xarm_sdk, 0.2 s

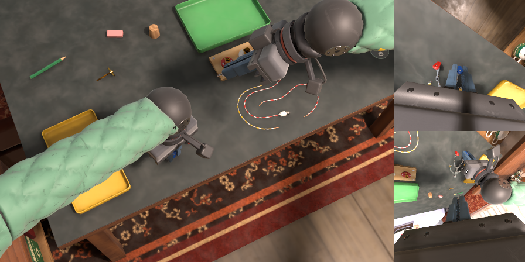R 740 65 230, 29 65 -70, -74 62 27, 4. L 702 203 16, 0 0 -100, -40 92 0, 12. Camera 337 276 964, 38 -14 -91, -33 -94 0
right.set_servo_cartesian([740.4, 65.4, 229.7, 159.2, 41.1, -144.2])
right.set_gripper_position(30)
left.set_servo_cartesian([702.1, 202.6, 16.0, -179.8, 0.1, -156.2])
left.set_gripper_position(91)

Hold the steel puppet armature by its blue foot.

right.set_servo_cartesian([740.5, 66.0, 228.9, 159.2, 41.1, -144.2])
right.set_gripper_position(0)
left.set_servo_cartesian([702.5, 202.4, 17.5, -180.0, -0.5, -156.0])
left.set_gripper_position(3)
